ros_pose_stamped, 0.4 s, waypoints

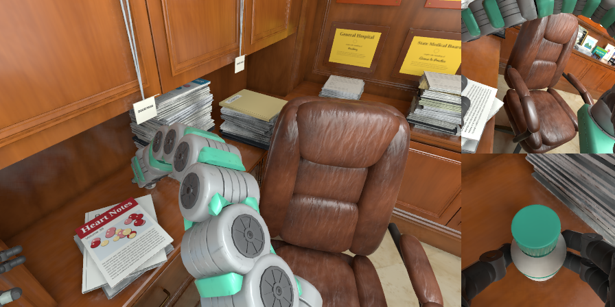R 853 -129 808, 70 -9 -71, -12 -99 0, 40, tips 0 -29 145, 12 28 146, -12 29 146. L 407 179 1078, 15 -97 -18, -89 -21 40, 126, tips 0 75 145, 12 -74 147, -12 -74 147. Camera 25 -44 1506, 69 -41 -60, -51 -86 0
right_pose: {position: {x: 0.8529, y: -0.1294, z: 0.8085}, orientation: {x: 0.922, y: -0.056, z: 0.382, w: 0.023}}
right_gripper: {position: 0.0400}
right_thumb: {thumb_x: 0.0000, thumb_y: -0.0286, thumb_z: 0.1452}
right_index: {index_x: 0.0115, index_y: 0.0281, index_z: 0.1463}
right_middle: {middle_x: -0.0115, middle_y: 0.0289, middle_z: 0.1463}
left_pose: {position: {x: 0.4072, y: 0.1792, z: 1.0777}, orientation: {x: 0.673, y: -0.369, z: 0.389, w: 0.510}}
left_gripper: {position: 0.1261}
left_thumb: {thumb_x: 0.0000, thumb_y: 0.0752, thumb_z: 0.1454}
left_index: {index_x: 0.0115, index_y: -0.0741, index_z: 0.1465}
left_middle: {middle_x: -0.0115, middle_y: -0.0741, middle_z: 0.1465}

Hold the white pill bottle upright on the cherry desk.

right_pose: {position: {x: 0.8304, y: -0.1393, z: 0.8218}, orientation: {x: 0.923, y: -0.047, z: 0.381, w: 0.021}}
right_gripper: {position: 0.0244}
right_thumb: {thumb_x: 0.0000, thumb_y: -0.0132, thumb_z: 0.1403}
right_index: {index_x: 0.0115, index_y: 0.0161, index_z: 0.1435}
right_middle: {middle_x: -0.0115, middle_y: 0.0164, middle_z: 0.1436}
left_pose: {position: {x: 0.4080, y: 0.1764, z: 1.0771}, orientation: {x: 0.675, y: -0.369, z: 0.387, w: 0.508}}
left_gripper: {position: 0.1142}
left_thumb: {thumb_x: 0.0000, thumb_y: 0.0648, thumb_z: 0.1455}
left_index: {index_x: 0.0115, index_y: -0.0632, index_z: 0.1466}
left_middle: {middle_x: -0.0115, middle_y: -0.0632, middle_z: 0.1466}
